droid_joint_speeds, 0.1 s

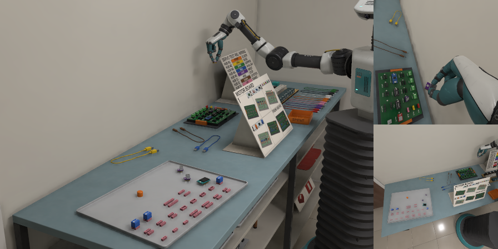R joints 75 65 57 55 -104 -25, 425 -689 312, 5 7 -100, 100 -5 5, 2, tips 16 34 124, 16 57 125, 7 45 63, -10 43 56, -22 42 51. Torso joints 280. Base. Camera 1507 1365 722, -39 -87 -31, -91 41 0

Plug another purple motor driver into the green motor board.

[-0.79, 0.15, 0.32, 0.08, 0.49, 0.77, 1.00, 0.000, 0.000, 0.000, 0.000, 0.000, 0.000, 0.000, 0.000, 0.000, 0.000, 0.000, 0.000, 0.000, 0.000, 0.000, 0.000, 0.000, 0.000, 0.00]
